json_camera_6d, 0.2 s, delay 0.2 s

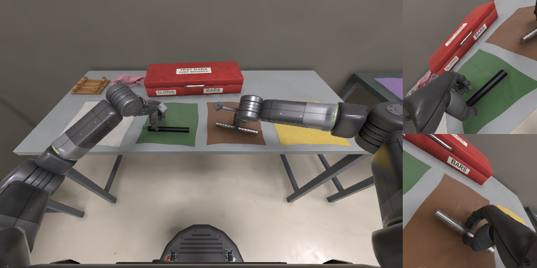R 160 -35 683, -1 64 77, 24 -75 62, 18, tips 15 29 124, 24 63 125, 7 62 125, -10 43 56, -22 42 51. L -178 -46 633, 0 64 77, -21 75 -62, 40, tips 15 -19 124, 21 -74 125, 4 -75 125, -12 -75 122, -27 -76 109. Base. Head 0 49. Camera 1395, 0 -64 -77
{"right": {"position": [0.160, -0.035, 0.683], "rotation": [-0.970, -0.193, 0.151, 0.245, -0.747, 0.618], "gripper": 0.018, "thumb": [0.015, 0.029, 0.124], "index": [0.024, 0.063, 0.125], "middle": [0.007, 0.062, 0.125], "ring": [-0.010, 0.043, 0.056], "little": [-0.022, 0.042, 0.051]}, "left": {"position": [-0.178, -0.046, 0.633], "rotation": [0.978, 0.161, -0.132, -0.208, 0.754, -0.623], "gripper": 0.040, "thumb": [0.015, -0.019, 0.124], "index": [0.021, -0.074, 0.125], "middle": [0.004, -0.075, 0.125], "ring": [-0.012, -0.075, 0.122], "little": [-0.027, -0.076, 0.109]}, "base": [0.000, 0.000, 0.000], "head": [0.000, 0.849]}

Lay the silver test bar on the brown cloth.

{"right": {"position": [0.153, -0.038, 0.683], "rotation": [-1.000, -0.024, 0.003, 0.020, -0.772, 0.636], "gripper": 0.003, "thumb": [0.018, 0.055, 0.114], "index": [0.022, 0.051, 0.121], "middle": [0.005, 0.050, 0.120], "ring": [-0.010, 0.043, 0.056], "little": [-0.021, 0.041, 0.051]}, "left": {"position": [-0.179, -0.046, 0.633], "rotation": [0.978, 0.161, -0.132, -0.208, 0.754, -0.623], "gripper": 0.041, "thumb": [0.014, -0.019, 0.124], "index": [0.021, -0.075, 0.125], "middle": [0.004, -0.075, 0.125], "ring": [-0.012, -0.075, 0.122], "little": [-0.027, -0.077, 0.109]}, "base": [0.000, 0.000, 0.000], "head": [0.000, 0.849]}
